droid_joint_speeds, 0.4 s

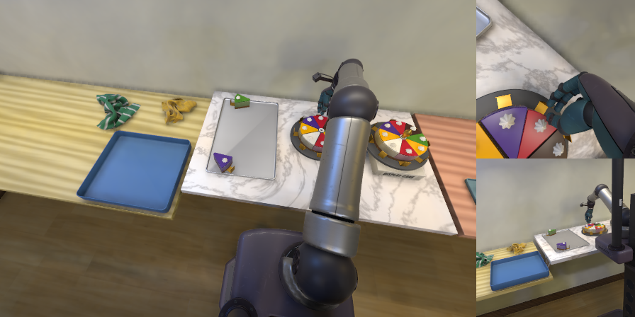R joints 7 67 -14 42 19 56 -20, 739 -116 73, -35 -1 -94, 94 2 -35, 7, tips 15 36 124, 24 58 125, 6 58 125, -10 40 65, -22 40 57. Torso joints 728. Base. Camera 13 164 739, 53 8 -85, 15 -99 0

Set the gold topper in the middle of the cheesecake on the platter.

[0.17, -0.74, 0.14, 1.28, 0.20, -0.70, -0.59, 0.62, 0.001, -0.020, 0.000, 0.000, 0.020, 0.000, 0.000, 0.021, -0.001, 0.000, 0.000, 0.003, 0.002, 0.000, 0.005, 0.002, 0.000, 0.000, 0.000]
